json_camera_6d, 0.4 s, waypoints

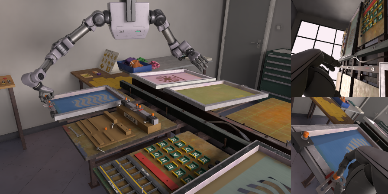R -685 32 1594, 0 93 37, 58 -30 76, 7, tips 16 31 108, 22 62 109, 5 43 74, -11 40 66, -27 38 59. L 377 -186 1529, 62 79 1, 13 -11 99, 96, tips 15 12 123, 26 -105 124, 5 -106 125, -16 -106 122, -40 -102 103. Base. Camera 668, 0 -93 -36
{"right": {"position": [-0.685, 0.032, 1.594], "rotation": [-0.817, -0.208, 0.538, 0.577, -0.301, 0.759], "gripper": 0.007, "thumb": [0.016, 0.031, 0.108], "index": [0.022, 0.062, 0.109], "middle": [0.005, 0.043, 0.074], "ring": [-0.011, 0.040, 0.066], "little": [-0.027, 0.038, 0.059]}, "left": {"position": [0.377, -0.186, 1.529], "rotation": [-0.776, 0.608, 0.170, 0.128, -0.111, 0.985], "gripper": 0.096, "thumb": [0.015, 0.012, 0.123], "index": [0.026, -0.105, 0.124], "middle": [0.005, -0.106, 0.125], "ring": [-0.016, -0.106, 0.122], "little": [-0.040, -0.102, 0.103]}, "base": [0.000, 0.000, 0.000]}

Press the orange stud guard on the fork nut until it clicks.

{"right": {"position": [-0.683, 0.037, 1.597], "rotation": [-0.817, -0.209, 0.538, 0.577, -0.300, 0.759], "gripper": 0.007, "thumb": [0.016, 0.031, 0.108], "index": [0.022, 0.062, 0.109], "middle": [0.005, 0.043, 0.074], "ring": [-0.012, 0.041, 0.065], "little": [-0.027, 0.038, 0.059]}, "left": {"position": [0.378, -0.186, 1.529], "rotation": [-0.775, 0.608, 0.170, 0.128, -0.111, 0.985], "gripper": 0.096, "thumb": [0.015, 0.012, 0.123], "index": [0.026, -0.105, 0.124], "middle": [0.005, -0.106, 0.125], "ring": [-0.016, -0.106, 0.122], "little": [-0.040, -0.102, 0.103]}, "base": [0.000, 0.000, 0.000]}
